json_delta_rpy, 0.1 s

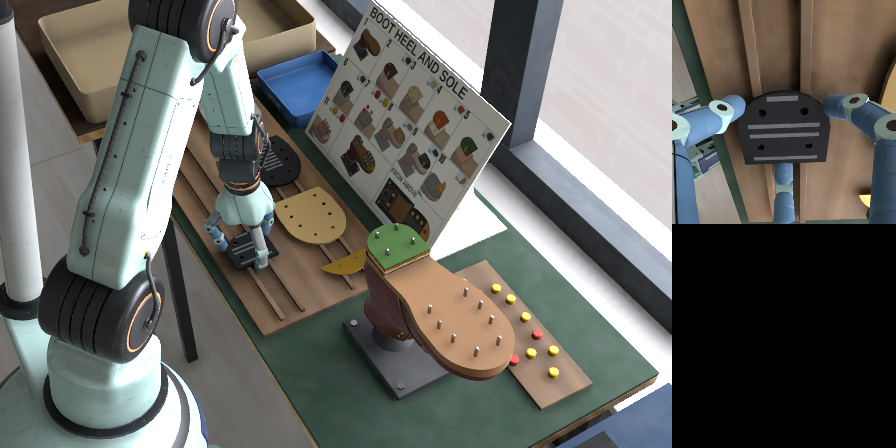R 265 231 825, 1 1 -100, 84 -54 0, 74, tips 0 -45 146, 39 22 146, -39 22 146. Base. Camera -129 -738 1947, 35 60 -72, 86 -50 1

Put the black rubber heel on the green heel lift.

{"arm": {"grip": 0.41}}
